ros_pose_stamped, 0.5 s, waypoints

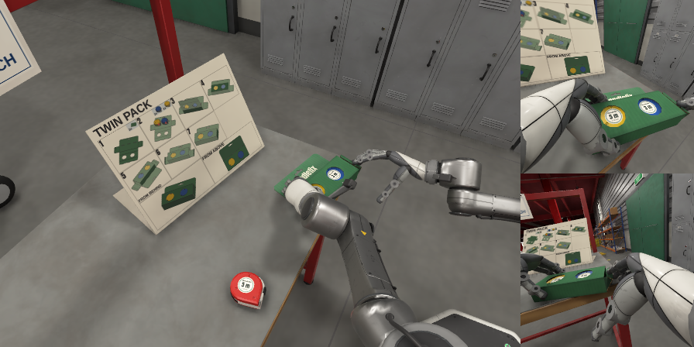R 561 -210 861, 64 48 -60, 73 -61 29, 104, tips 9 -10 133, 25 113 135, 6 112 136, -12 113 131. L 685 -87 869, -20 -53 -82, -93 36 0, 72, tips 11 -7 134, 25 -95 136, 7 -95 135, -11 -95 131. Base. Camera 583 493 1618, 26 -60 -75, -92 -40 0
right_pose: {position: {x: 0.5615, y: -0.2096, z: 0.8608}, orientation: {x: -0.782, y: -0.437, z: -0.441, w: 0.059}}
right_gripper: {position: 0.1037}
right_thumb: {thumb_x: 0.0087, thumb_y: -0.0104, thumb_z: 0.1329}
right_index: {index_x: 0.0253, index_y: 0.1128, index_z: 0.1345}
right_middle: {middle_x: 0.0055, middle_y: 0.1124, middle_z: 0.1355}
right_ring: {ring_x: -0.0118, ring_y: 0.1135, ring_z: 0.1314}
left_pose: {position: {x: 0.6848, y: -0.0869, z: 0.8689}, orientation: {x: 0.539, y: -0.788, z: 0.171, w: 0.246}}
left_gripper: {position: 0.0717}
left_thumb: {thumb_x: 0.0115, thumb_y: -0.0072, thumb_z: 0.1340}
left_index: {index_x: 0.0247, index_y: -0.0952, index_z: 0.1356}
left_middle: {middle_x: 0.0065, middle_y: -0.0950, middle_z: 0.1351}
left_ring: {ring_x: -0.0111, ring_y: -0.0949, ring_z: 0.1310}
base: {forward: 0.0000, left: 0.0000, turn_left: 0.000}

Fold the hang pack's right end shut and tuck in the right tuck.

right_pose: {position: {x: 0.5619, y: -0.2090, z: 0.8594}, orientation: {x: -0.782, y: -0.438, z: -0.439, w: 0.062}}
right_gripper: {position: 0.1013}
right_thumb: {thumb_x: 0.0082, thumb_y: -0.0104, thumb_z: 0.1332}
right_index: {index_x: 0.0238, index_y: 0.1028, index_z: 0.1367}
right_middle: {middle_x: 0.0062, middle_y: 0.1107, middle_z: 0.1356}
right_ring: {ring_x: -0.0118, ring_y: 0.1136, ring_z: 0.1314}
left_pose: {position: {x: 0.6848, y: -0.0873, z: 0.8678}, orientation: {x: 0.537, y: -0.788, z: 0.170, w: 0.247}}
left_gripper: {position: 0.0567}
left_thumb: {thumb_x: 0.0125, thumb_y: -0.0442, thumb_z: 0.1279}
left_index: {index_x: 0.0236, index_y: -0.0752, index_z: 0.1346}
left_middle: {middle_x: 0.0065, middle_y: -0.0839, middle_z: 0.1341}
left_ring: {ring_x: -0.0109, ring_y: -0.0909, ring_z: 0.1311}
base: {forward: -0.0001, left: -0.0002, turn_left: 0.000}
